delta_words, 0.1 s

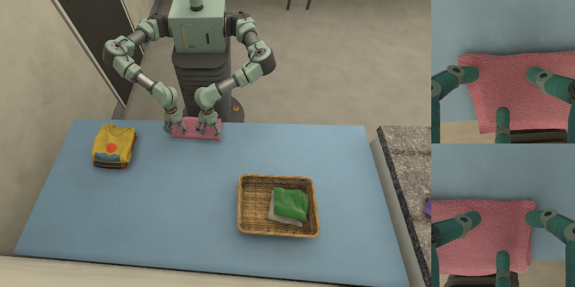R -266 987 657, -1 100 -7, -82 4 57, 59, tips 0 -37 146, 33 18 146, -33 19 146. L -97 988 643, -1 100 -8, -94 -3 -34, 61, tips 0 39 147, 34 -20 147, -32 -19 146. Base. Camera 1835, -6 87 49, 100 7 0

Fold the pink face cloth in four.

R left 3 up 12 away 18 tipnear 7 tipleft 1 close 3t500501500i499500500m502500500 L right 6 up 12 away 18 tipnear 7 ccw 1 tipleft 1 close 10t500494499i494504499m506504499 B500500500
